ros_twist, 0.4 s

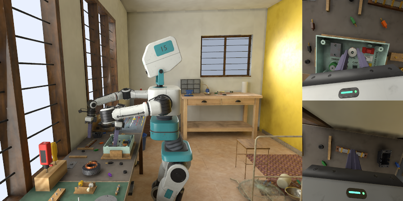R 629 -113 65, 14 1 -99, 2 -100 0, 0. L 398 3 55, 20 6 -98, 28 -96 0, 33. Base. Camera 43 1364 576, 6 -99 -15, -100 -6 -2

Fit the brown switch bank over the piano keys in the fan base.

right_twist: {linear: {x: -0.005, y: -0.001, z: 0.000}, angular: {x: 0.00, y: 0.00, z: 0.04}}
right_gripper: {position: 0.040}
left_twist: {linear: {x: 0.001, y: 0.000, z: 0.007}, angular: {x: 0.01, y: 0.00, z: 0.00}}
left_gripper: {position: 0.048}
cmd_vel: {linear: {x: 0.000, y: 0.000}, angular: {z: 0.000}}
